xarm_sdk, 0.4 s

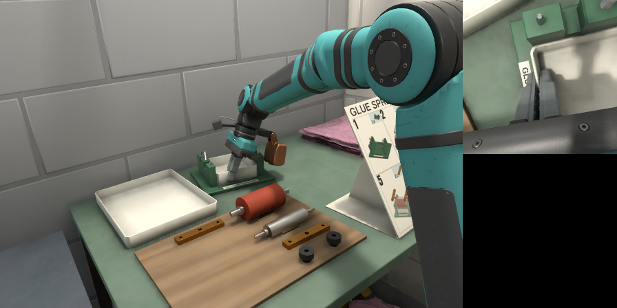R 775 -142 840, 13 40 -91, 95 -32 0, 3. Base. Camera 59 404 1256, 74 -57 -36, -64 -77 -8
arm.set_servo_cartesian([775.3, -141.8, 839.9, -179.8, -24.9, 71.4])
arm.set_gripper_position(21)
base.move(0.0, 0.0, 0.0)

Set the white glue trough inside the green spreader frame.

arm.set_servo_cartesian([775.2, -141.9, 839.0, -179.3, -24.9, 71.1])
arm.set_gripper_position(121)
base.move(-0.1, -0.1, 0.0)
